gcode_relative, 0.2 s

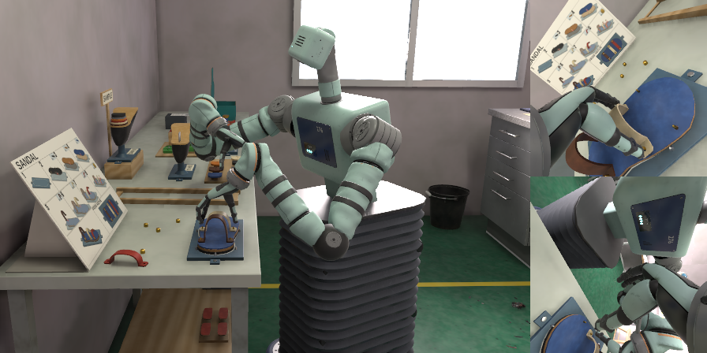R 365 -66 161, 20 46 -86, -90 43 2, 71, tips 13 -3 104, 18 81 105, 3 81 106. L 480 67 56, 0 -2 -100, -88 47 -1, 78, tips 13 6 104, 17 -83 106, 3 -85 105. Base. Camera 1001 1307 548, -45 -85 -27, -88 47 1

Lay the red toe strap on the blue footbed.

T1 G91 G1 X2.1 Y-3.6 Z-0.5 A-0.4 B0.3 C-3.0 S70.6
T2 G91 G1 X0.5 Y0.6 Z15.9
